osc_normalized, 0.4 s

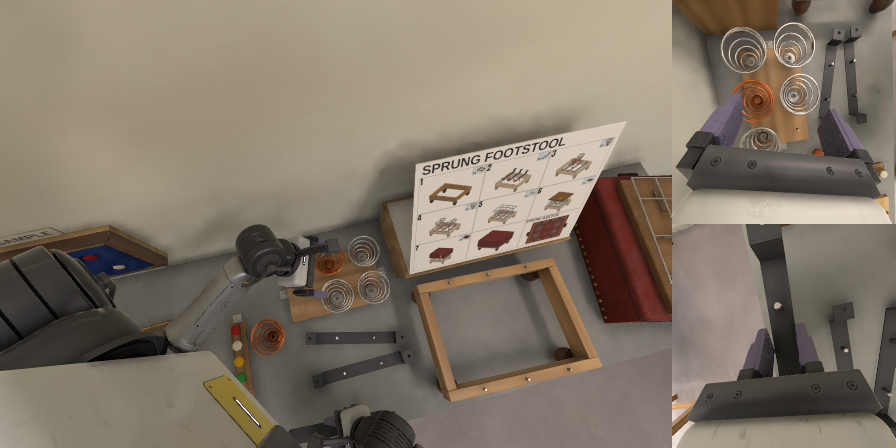R 60 -85 101, -42 34 -84, 62 78 0, 30. L 283 155 200, 35 -45 -82, -79 -61 0, 94. Base. Camera 201 36 873, 26 23 -94, 66 -75 0

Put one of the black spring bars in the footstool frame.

[0.423, -0.178, 0.344, -0.004, -0.008, -0.326, 1.00, 0.000, 0.000, 0.000, 0.000, 0.000, 0.000, -1.00, 0.000, 0.000, 0.000]
